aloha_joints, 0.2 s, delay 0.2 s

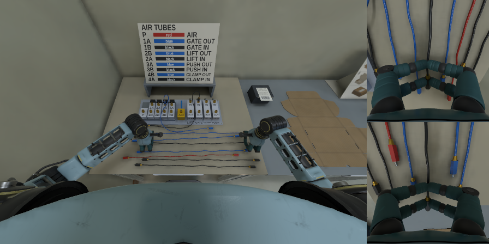R joints -13 41 -4 109 38 -89 17, 353 -355 29, 0 0 -100, 100 -4 0, 0, tips 19 -6 108, 19 6 108, -19 9 109, -19 -9 109. L joints 10 40 -43 112 35 -91 48, 354 189 29, 0 1 -100, -100 -2 0, 0, tips 19 5 110, 19 -7 111, -19 -9 109, -19 10 109. Torso joints 817. Base. Head 0 60. Camera 119 -1 680, 50 0 -87, 0 -100 0
[0.177, 0.693, -0.746, 1.959, 0.610, -1.586, 0.836, 0.00, 0.019, 0.005, 0.110, 0.019, -0.007, 0.111, -0.019, -0.009, 0.109, -0.019, 0.010, 0.109, -0.221, 0.709, -0.062, 1.895, 0.664, -1.558, 0.292, 0.00, 0.019, -0.006, 0.108, 0.019, 0.006, 0.108, -0.019, 0.009, 0.109, -0.019, -0.009, 0.109, 0.817, 0.000, 0.000, 0.000, 0.001, 1.051]

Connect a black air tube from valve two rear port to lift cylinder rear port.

[0.152, 0.748, -0.462, 2.128, 0.885, -1.639, 0.972, 0.00, 0.019, -0.007, 0.100, 0.019, 0.012, 0.093, -0.019, 0.006, 0.095, -0.019, -0.006, 0.095, -0.180, 0.642, 0.124, 2.029, 0.843, -1.734, 0.523, 0.00, 0.019, 0.004, 0.099, 0.019, -0.010, 0.094, -0.019, -0.009, 0.094, -0.019, 0.008, 0.094, 0.817, 0.000, 0.000, 0.000, -0.002, 1.051]
